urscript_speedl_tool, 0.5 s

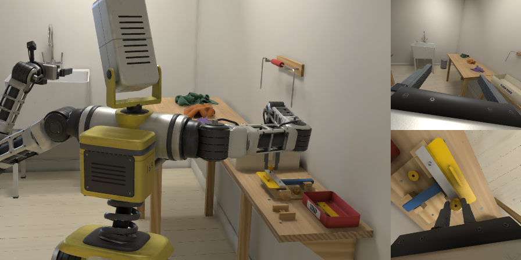R 298 601 1760, 0 100 0, -99 0 15, 25. L -488 283 1801, 17 7 98, 98 6 -18, 110. Base. Camera 1495, 1 26 97, 100 -4 0

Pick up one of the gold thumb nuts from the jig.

speedl(in_tool([0.002, -0.001, 0.009, 0.00, 0.00, 0.00]), a=5) # right
rq_move(255) # right
speedl(in_tool([0.000, 0.000, 0.000, 0.00, 0.00, 0.00]), a=5) # left
rq_move(0) # left
set_base([0.000, 0.000, 0.000])
